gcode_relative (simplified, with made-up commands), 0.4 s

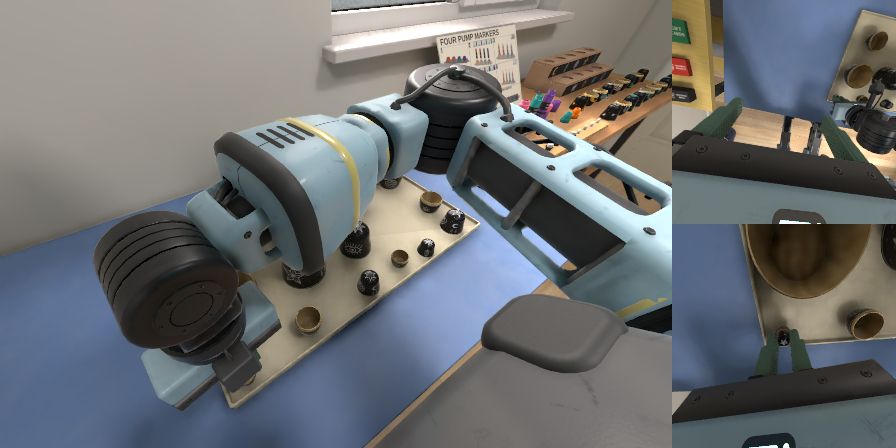R 405 -7 35, 0 0 -100, 18 -98 0, 17. L 445 221 325, 0 0 -100, 0 -100 0, 110. Base. Head -34 45. Camera 255 -45 397, 59 -39 -71, -56 -83 0

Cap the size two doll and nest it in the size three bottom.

T1 G91 G1 X0.0 Y0.0 Z0.0 A0.0 B0.0 C0.0 S32.4
